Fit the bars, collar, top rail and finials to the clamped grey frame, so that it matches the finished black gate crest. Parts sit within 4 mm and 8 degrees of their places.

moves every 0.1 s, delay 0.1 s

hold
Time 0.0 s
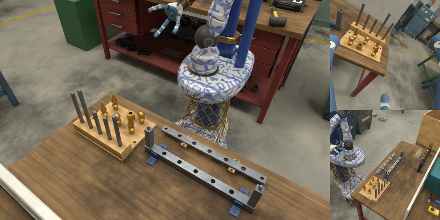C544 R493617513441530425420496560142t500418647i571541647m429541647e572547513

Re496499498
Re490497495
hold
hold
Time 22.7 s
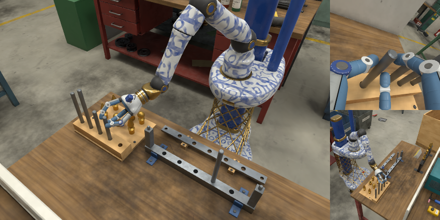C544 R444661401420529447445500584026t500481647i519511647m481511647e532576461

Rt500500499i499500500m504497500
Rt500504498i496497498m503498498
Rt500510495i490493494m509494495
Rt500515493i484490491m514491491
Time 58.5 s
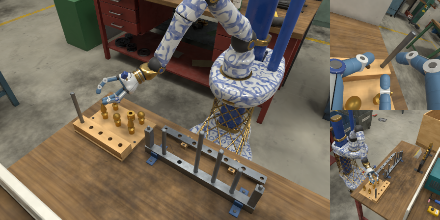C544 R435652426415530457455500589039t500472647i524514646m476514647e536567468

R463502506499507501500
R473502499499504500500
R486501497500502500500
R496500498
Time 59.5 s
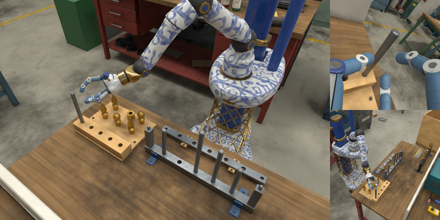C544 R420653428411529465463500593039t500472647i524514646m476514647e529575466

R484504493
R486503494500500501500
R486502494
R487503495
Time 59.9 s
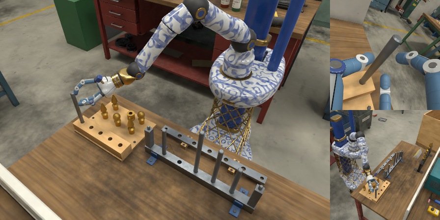C544 R413655426411529465463500593039t500472647i524514646m476514647e526580465

R493502497
hold
hold
hold
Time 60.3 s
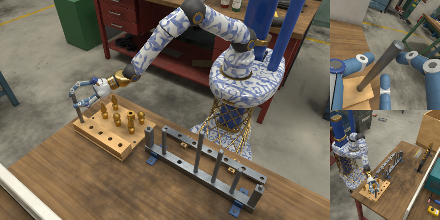C544 R410656424411529465463500593039t500472647i524514646m476514647e524583464

Rt500503500i498499500m503498500
Rt500506500i496498500m504497500
Ri496498500m504497500
Rt500506500i496498500m505497500
Rt500505500i496497500m505498500
Rt500506500i496497500m505497500
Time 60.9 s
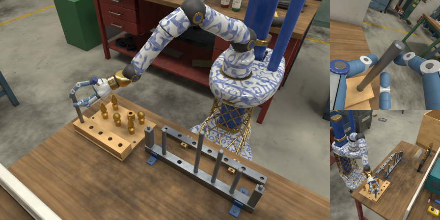C544 R410656424411529465463500593029t500479647i520512646m481511647e524583464

Rt500503500i496497500m505497500
Rt500502499i499499499m502498499
Rt500507496i493496496m508495495
Rt500513494i487492493m513491492
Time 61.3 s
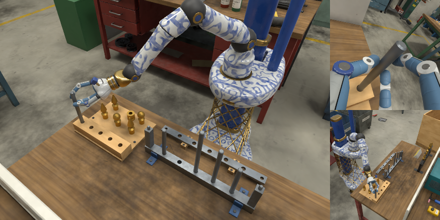C544 R410656424411529465463500593022t500481648i517510647m484510647e524583464

Rt500516492i484490491m516489490
Ri488490493m512489493
Ri492490494m507490494
Rt500514493i494490495m505489495
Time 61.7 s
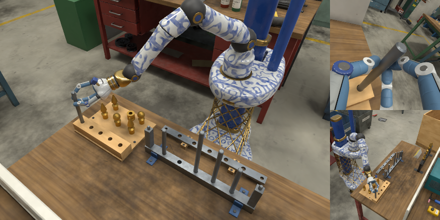C544 R410656424411529465463500593012t500483646i510509644m492509643e524583464

Ri495490495
R500497500i495489495m504488496
R500486500e506493498
R500474500
R503469500500500500500t500516493i496489496m504488496
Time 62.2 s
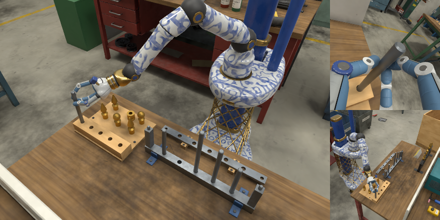C544 R410654424411529465463500593012t500482647i510508644m491508644e525582464

R506469499500499500500
R515475494500497500500
R526483490500496500500t500517491i498490496m503489496
R536487483500494500500
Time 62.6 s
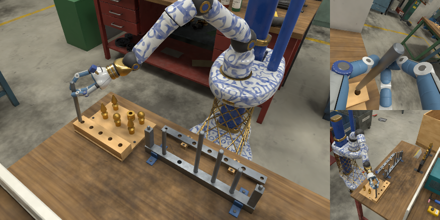C544 R413641423412529463461500592012t500481647i509507644m491507644e530574466

R543488478500493500500i499490496m502489496
R545489474500493500500
R545491471500493500500t500518491i499490497m501488496
R544494469500493500500
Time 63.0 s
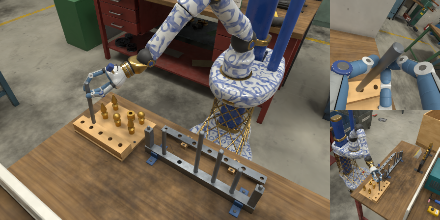C544 R431636414416529455453499588012t500481647i510506643m491507644e540564467

R543496467501492500500e521490493
R542499466501492499500i500490497m500489497e519492492
R541501466500492499500e515494494
R541502468500491500500e513496495
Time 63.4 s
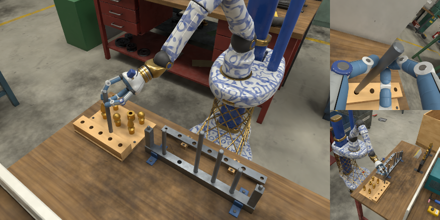C544 R450635399421530446443499582012t500481647i510506644m491506644e550559464

R543504468500490500500e513497494
R544505470500491499500e512497494
R545506474500491500500
R548507479501491500500
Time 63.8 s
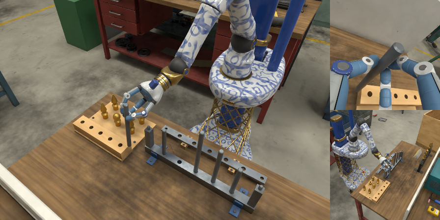C544 R469637385429530436433499574012t500481647i510506644m491506644e556558462

R549507483501492499500
R551506487500493499500t500519490
R551506490500493500500
R549507494500493500500
